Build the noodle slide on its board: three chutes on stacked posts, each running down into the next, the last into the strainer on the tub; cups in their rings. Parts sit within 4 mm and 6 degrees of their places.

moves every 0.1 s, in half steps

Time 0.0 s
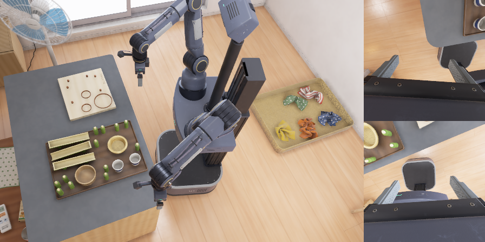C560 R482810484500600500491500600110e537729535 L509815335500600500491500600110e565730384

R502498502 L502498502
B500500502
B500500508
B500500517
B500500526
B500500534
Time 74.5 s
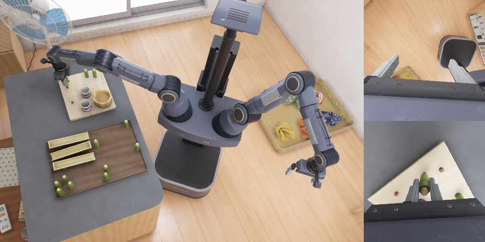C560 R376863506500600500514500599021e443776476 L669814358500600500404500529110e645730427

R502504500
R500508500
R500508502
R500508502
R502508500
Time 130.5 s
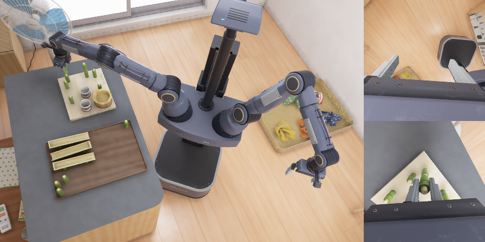C560 R375849518490599502520500598021e446770477 L669814358500600500404500529110e645730427

hold
hold
hold
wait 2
R502496498
hold
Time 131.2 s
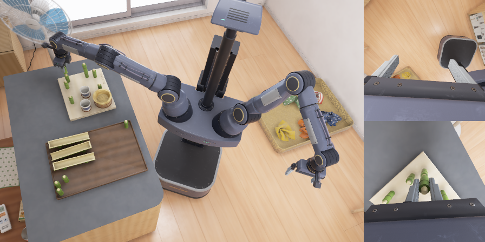C560 R375849518489599502520500598021e445770478 L669814358500600500404500529110e645730427

hold
hold
R502502500
R500506500
R500508498
R500508500
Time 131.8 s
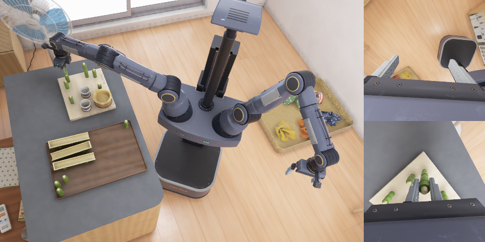C560 R374850518489599502520500598021e445771477 L669814358500600500404500529110e645730427

R502508500
R502508500
R502508500
R502508500
R502510500
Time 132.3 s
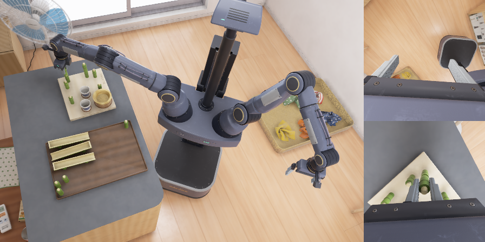C560 R374853518489599502520500598021e445772477 L669814358500600500404500529110e645730427

R502510500
R502508500
R502506502
R502506502
hold
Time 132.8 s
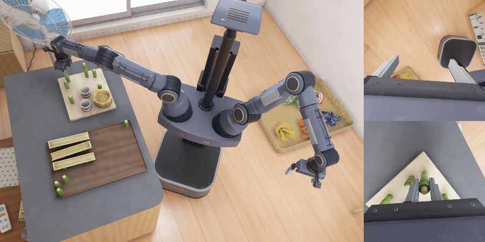C560 R375855518490599502520500598021e444773478 L669814358500600500404500529110e645730427

hold
R502500500500500500519
hold
hold
hold
hold
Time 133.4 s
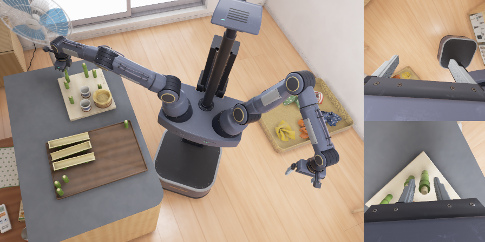C560 R375856518490599502520500598040e444773477 L669814358500600500404500529110e645730427

hold
R502494500
R502474500
R502446500
R502420494
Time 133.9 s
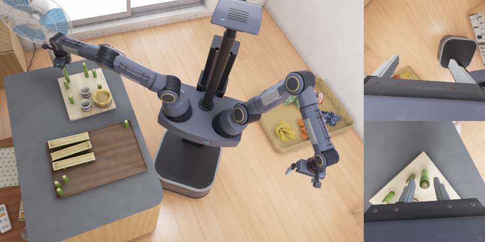C560 R375849518490599502520500598040e445770477 L669814358500600500404500529110e645730427

R505408482
R508422450500498500500
R515454418500494500500
R517488401500492498500
R518506397500492498500e524466445
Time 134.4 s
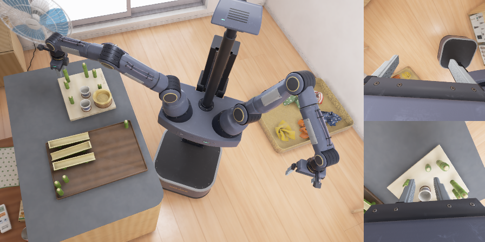C560 R377836500490599502516500599040e452758469 L669814358500600500404500529110e645730427

R518514393500492500500e524470445
R518514393500492500500
R520514397498494500500
R518516393498492500500
R518516395500492500500
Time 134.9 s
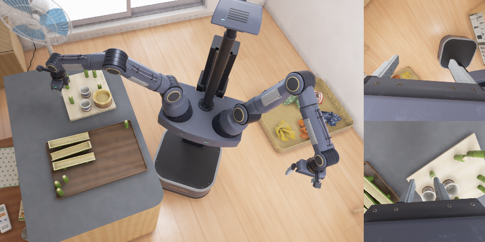C560 R382840471489599501509500600040e458752457 L669814358500600500404500529110e645730427

R518516391500492500500
R520514395500492500500
R518514397500492500500
R518514395498492500500
R518516393498492500500
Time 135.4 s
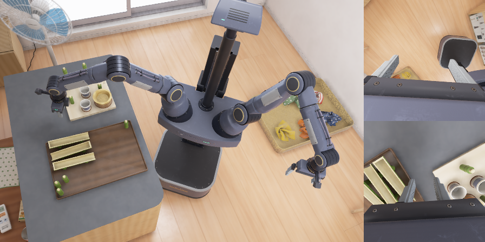C560 R386844443489599500502500600040e462751446 L669814357500600500404500529110e645730427

R520516393500494500500
R518514393500494500500
R518514393500492500500
R518514395500492500500
R520516393498492500500
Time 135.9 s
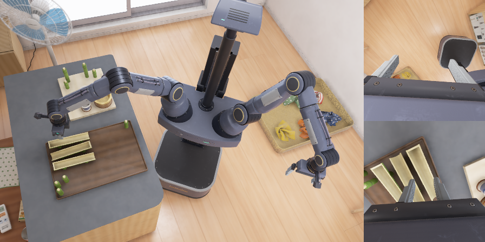C560 R390849414489599500496499600040e464754434 L669814357500600500404500529110e645730427

R518514395498492500500
R518514395500492500500
R518514393500492500500
R518516393498492500500e508544442
R518516395498492500500e506548444
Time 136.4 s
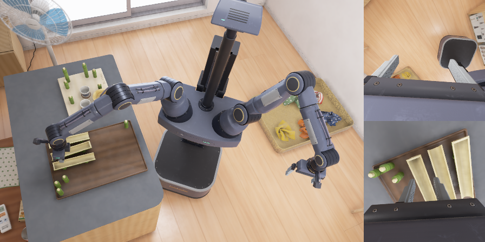C560 R395853386490599499488500599040e465763421 L669814357500600500404500529110e645730427

R518514399500492500500
R515514406500494500500
R512518434500496500500
R507522462
R503514484498498502500
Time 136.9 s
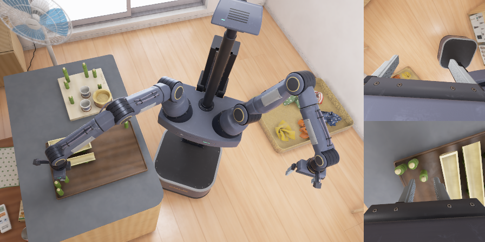C560 R398858368490600499484499599040e465776411 L669814357500600500404500529110e645730427

R500504496
hold
hold
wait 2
R502498504
hold
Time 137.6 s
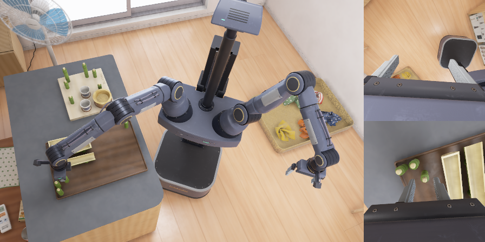C560 R398859367489599498484500599040e465776411 L669814357500600500404500529110e645730427

R500498504
hold
hold
hold
R502518502
R502536502
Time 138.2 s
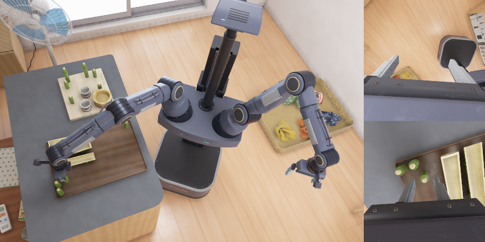C560 R398860368489599498484500599040e465776411 L669814358500600500404500529110e645730427

R500546502
R500544502
R500540502
R502534502500500500460
R500520502
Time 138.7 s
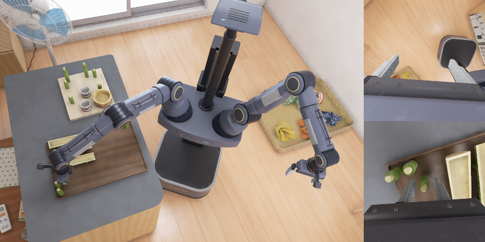C560 R398871368490599499484500599040e464782409 L669814357500600500404500529110e645730427

R500508500
hold
hold
hold
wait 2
R502474504
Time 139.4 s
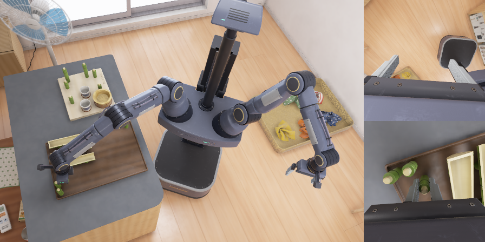C560 R398872368489599499484500599021e463783409 L669814357500600500404500529110e645730427

R500446508
R495418526500504500500
R494410548500510500500
R489422574500516500500
R487446594500518498500
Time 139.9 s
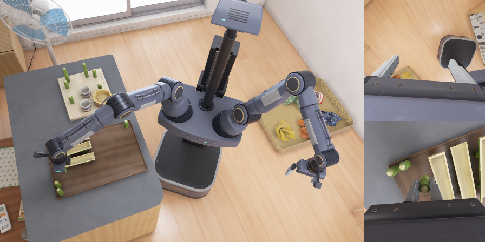C560 R396854376489599499490500600021e466769415 L669814358500600500404500529110e645730427

R482470609500520498500
R482484613500522500500
R484492614500522500500
R482494615500522500500
R482494613502522500500
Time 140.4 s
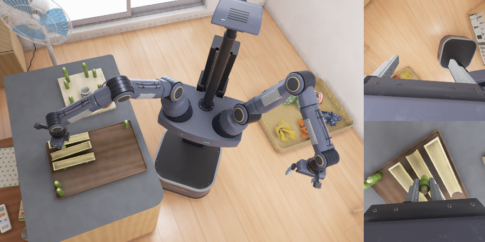C560 R392850406490599500510501600021e465757428 L669814358500600500404500529110e645730427

R482494613502522500500
R482494613500522500500e491488534
R482496617500524500500
R484496614500522500500
R484494612500522500500
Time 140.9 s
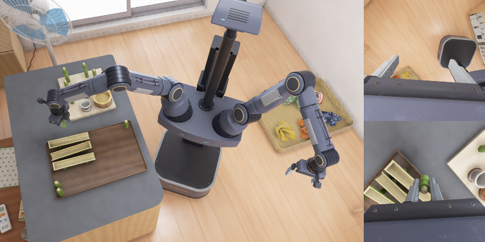C560 R387849435490599503530500595021e462754438 L669814358500600500404500529110e645730427

R484494616500522500500
R484494616500522500500
R484494614500522500500
R482494615502522500500
R482494615502522500500
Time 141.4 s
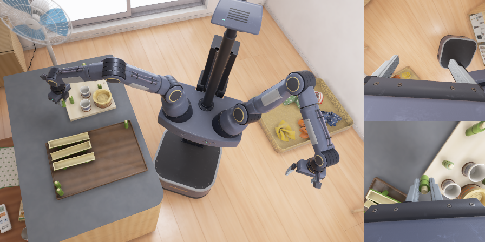C560 R382848465491599505549500587021e457755449 L669814357500600500404500529110e645730427

R484494614500522500500
R484494616500522502500
R484494616500522502500
R484494610500522500500
R486498602500520500500
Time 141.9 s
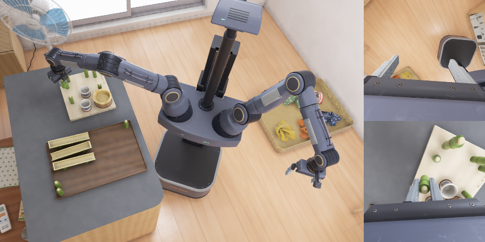C560 R378846495492599507565500576021e449762461 L669814358500600500404500529110e645730427

R489508578500516500500
R494518548500510502500
R497514522
hold
hold
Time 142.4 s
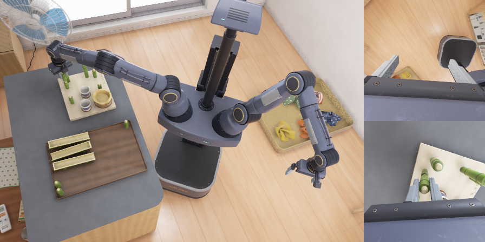C560 R376849507492599507571500570021e446767467 L669814358500600500404500529110e645730427

hold
hold
hold
R504498498
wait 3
R500500502
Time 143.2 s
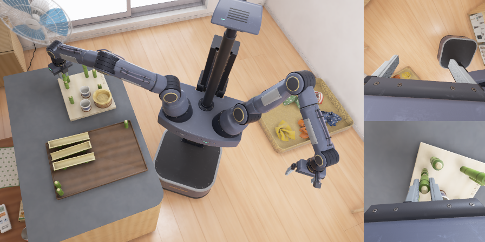C560 R376849506492599507571500571021e446767466 L669814358500600500404500529110e645730427

R500504502
R502508502
R502508502
R502508502
R502508502
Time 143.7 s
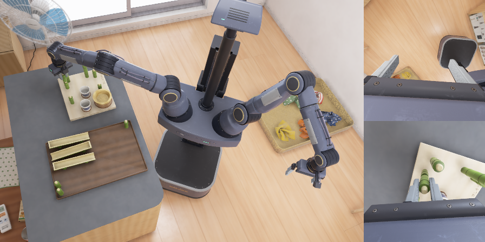C560 R376851507492599507571500571021e445768467 L669814358500600500404500529110e645730427

R502510500
R500508500
R500508500
R502508502
R502508502
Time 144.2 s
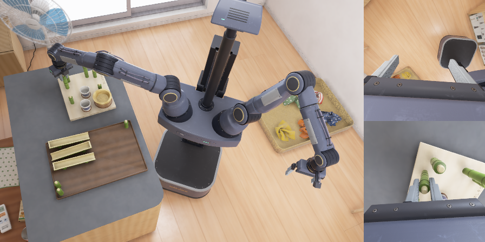C560 R376854507492599507571500571021e445769467 L669814358500600500404500529110e645730427

R502508500
R502506500
hold
hold
R500498500
hold
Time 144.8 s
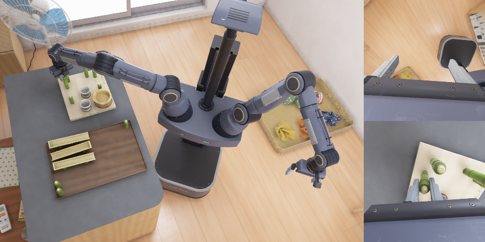C560 R376855507492599507571500571021e445770467 L669814358500600500404500529110e645730427

hold
hold
R502500502500500500519
hold
hold
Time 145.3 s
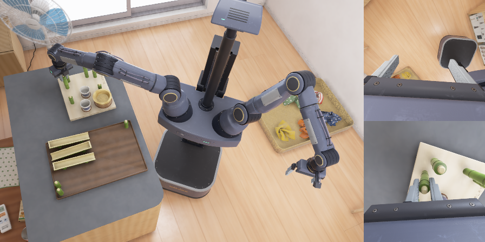C560 R376855507492599507571500571021e444770467 L669814358500600500404500529110e645730427

hold
hold
R502498500
R502496500
R504478498
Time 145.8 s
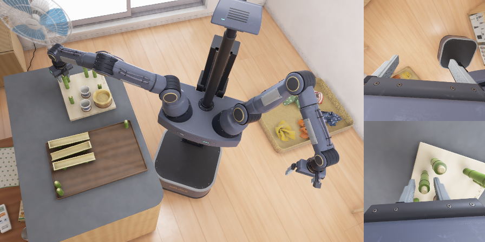C560 R376855507493599507571500571040e445770467 L669814358500600500404500529110e645730427

R508456496
R531440483500494498500
R555440468498488498500
R578460451498482498500
R588490445498480498500
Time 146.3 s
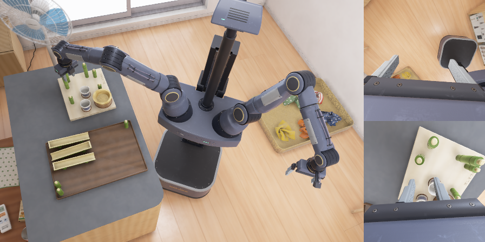C560 R388843498493600506564500577040e454755463 L669814358500600500404500529110e645730427

R592508439498478496500
R596514437498478496500
R596514441500478496500
R598516441500478496500
R596516439498478496500
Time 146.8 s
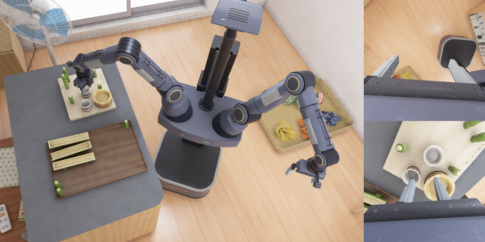C560 R413847482494600504547499588040e471739461 L669814358500600500404500529110e645730427

R596516439498478496500
R596514439498478496500
R594514439498478496500
R594516439498478496500
R596516439498480496500
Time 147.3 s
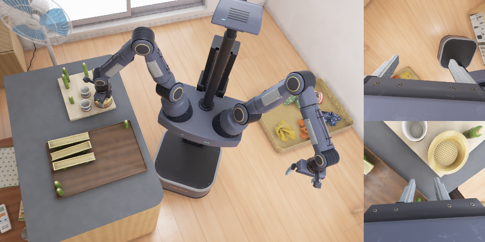C560 R437851466497600502528499596040e486731468 L669814358500600500404500529110e645730427

R594516439498480496500
R594516439498478496500
R592514443498478496500
R586514447498480496500
R570518456498484496500
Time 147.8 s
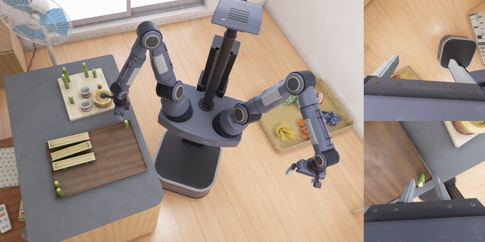C560 R461856451499600500510500600040e492729475 L669814358500600500404500529110e645730427

R543522473498490498500
R520518489
R508508496
hold
hold
hold
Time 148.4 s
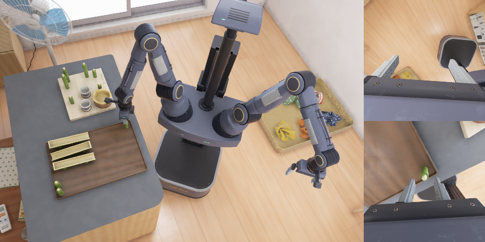C560 R465858448500600500507500600040e490729472 L669814358500600500404500529110e645730427

hold
hold
R498502502
hold
hold
hold
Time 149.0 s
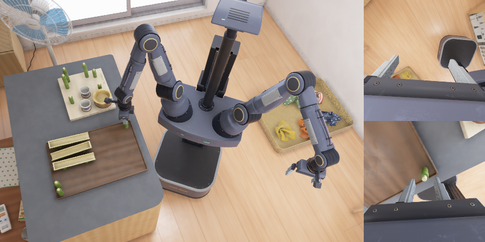C560 R465859448500600500507500600040e490730471 L669814358500600500404500529110e645730427

R500518500
R500536500
R500546502
R500546502
R500542502
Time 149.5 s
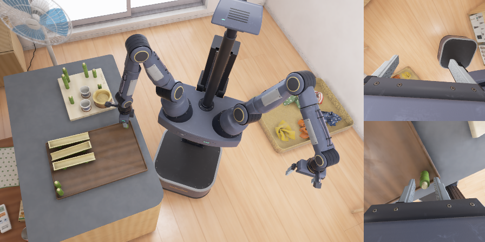C560 R465869448500600500507500600040e482733460 L669814357500600500404500529110e645730427

R500532502500500500460
R500520502
R500510500
hold
hold
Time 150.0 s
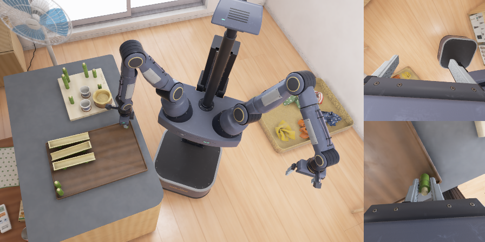C560 R465873448500600500507500600022e476737455 L669814357500600500404500529110e645730427

hold
hold
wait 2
R494476506
R480454511
R451454522
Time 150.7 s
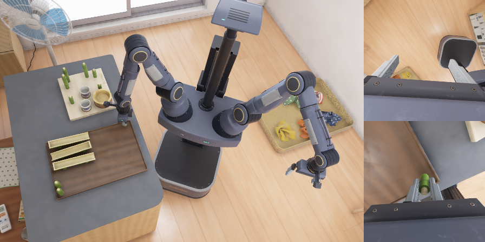C560 R462866449500600500507500600021e481734460 L669815357500600500404500529110e645730427

R421464535
R404470543500502500500
R400472543500502500500
R400474543
R398474542
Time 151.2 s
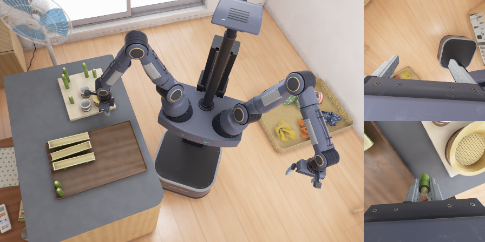C560 R437859460500600500508500600021e480734465 L669814358500600500404500529110e645730427

R398474544500502500500
R402476543
R402474543500502502500
R400474543
R398474544
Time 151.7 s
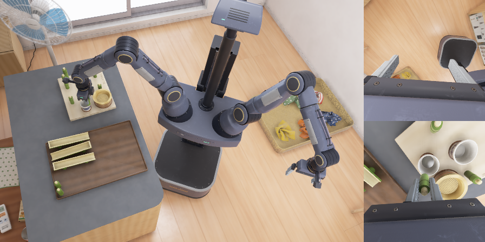C560 R410852471500600499509500600021e470741463 L669814358500600500404500529110e645730427

R400474545502502500500
R402474543
R413478537
R435494528
R459508519
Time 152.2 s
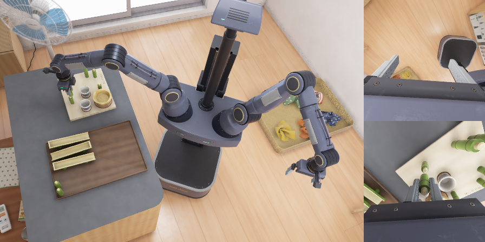C560 R388848480501600500510500600021e456753464 L669814358500600500404500529110e645730427

R482510509
hold
hold
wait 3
R504496500
hold
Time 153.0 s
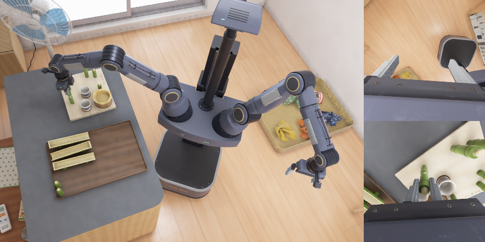C560 R387849481500600500510500600021e455755464 L669814358500600500404500529110e645730427

hold
hold
R502500502
R502504502
R502506502
R500508502
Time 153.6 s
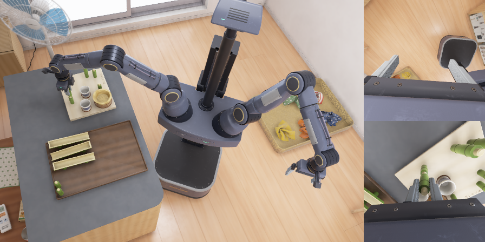C560 R387850481500600500510500600021e454755464 L669814358500600500404500529110e645730427

R500508502
R500508502
R502508500
R502510500
R502510500
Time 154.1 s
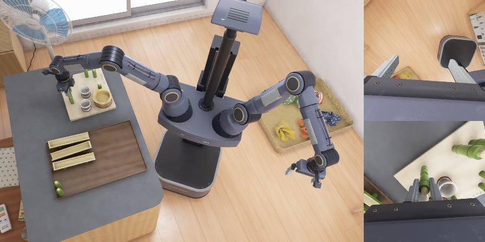C560 R387853481500600500510500600021e453756464 L669814358500600500404500529110e645730427

R502508502
R502508502
R502508502
R502508502
R500504502
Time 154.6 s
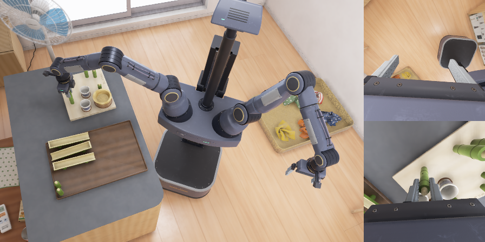C560 R387855481500600500510500600021e453757464 L669814358500600500404500529110e645730427

hold
hold
hold
R502500500500502500519
hold
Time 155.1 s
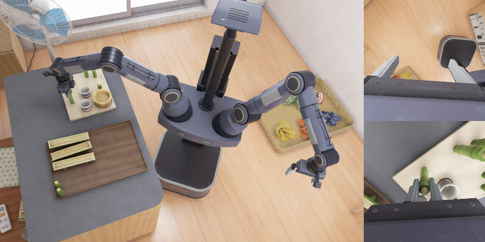C560 R387855481500600500511500599021e452757464 L669814358500600500404500529110e645730427

hold
hold
R502498502
hold
R502484502
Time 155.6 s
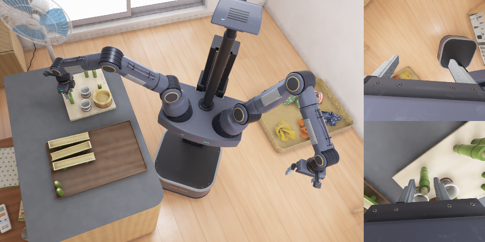C560 R387855481500600500511500599040e452757464 L669814358500600500404500529110e645730427

R500460502
R500430496498498502500
R502406488498494502500
R503412464498486502500
R502444432498474504500
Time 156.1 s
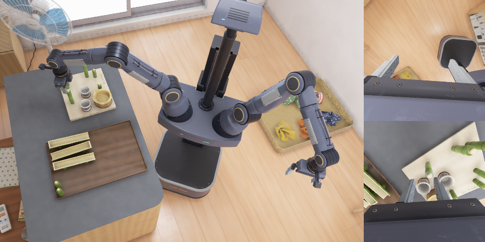C560 R387837476499600499504501600040e459750464 L669814358500600500404500529110e645730427

R503480408496466506500
R502502398494462506500
R504516400494462506500
R504520398494462506500
R504518400494464506500
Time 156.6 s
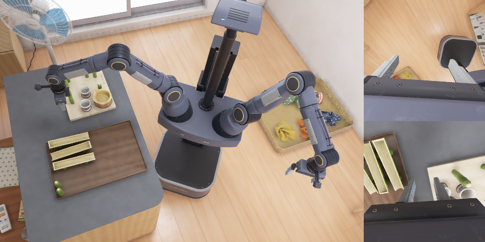C560 R388839449495600493470505595040e462747459 L669814358500600500404500529110e645730427

R504518400494464506500
R504518398494462508500
R504516400494462508500
R504516400494462508500
R502516400494464508500
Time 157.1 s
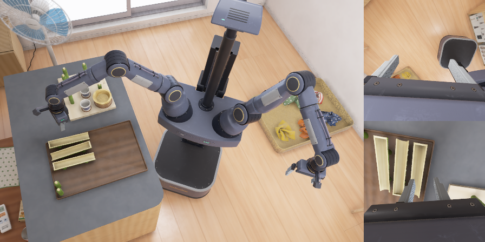C560 R388844425492599486442507581040e460751452 L669814357500600500404500529110e645730427

R504516400494464506500
R503516402496464506500
R504516400494462508500
R504516400494462508500
R503516404494464508500
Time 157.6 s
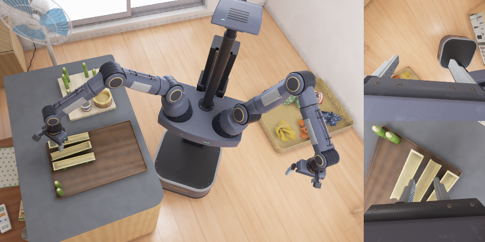C560 R389849395493597479416506554040e456758444 L669814357500600500404500529110e645730427

R506518400494464506500
R506518400494464506500
R505516402494464508500
R505514402494464508500
R505516404494464508500
